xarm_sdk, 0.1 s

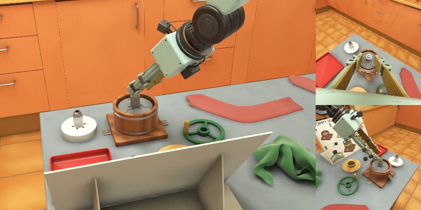R 819 405 165, 58 35 -74, 50 -87 -1, 48. Camera -110 643 706, 81 -25 -53, -29 -96 1
arm.set_servo_cartesian([819.2, 405.0, 165.3, -179.0, -42.6, 29.3])
arm.set_gripper_position(232)

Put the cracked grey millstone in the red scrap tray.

arm.set_servo_cartesian([840.1, 413.3, 170.3, -179.6, -43.5, 27.2])
